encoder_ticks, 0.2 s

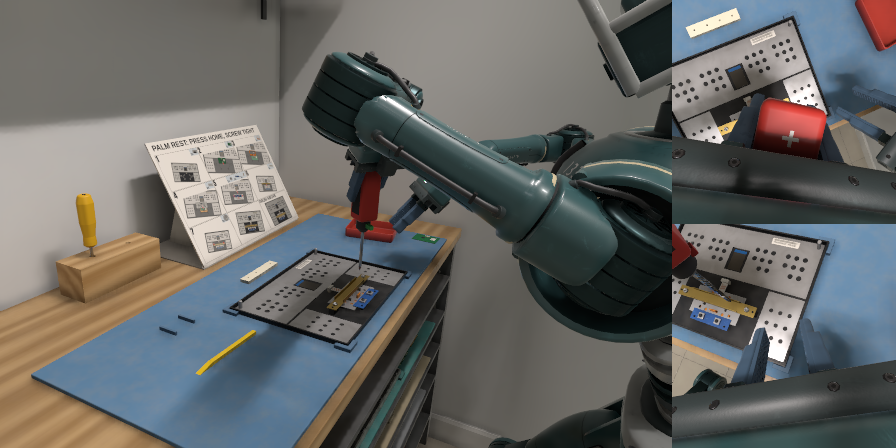R joints 91 62 -93 125 -110 51 -151, 474 -152 123, 50 42 -75, 64 -77 0, 34. L joints 115 16 -100 95 93 -70 56, 495 -32 212, 39 -18 -90, -42 -91 0, 42. Torso joints 314. Base. Camera 31 737 458, 53 -78 -33, -81 -58 5
3081,2758,994,3465,802,2627,333,34,3361,2226,910,3133,3104,1250,2690,42,314,0,0,2048

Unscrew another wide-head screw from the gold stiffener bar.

3081,2758,993,3466,801,2626,333,34,3385,2343,901,3229,3114,1250,2663,32,314,0,0,2048
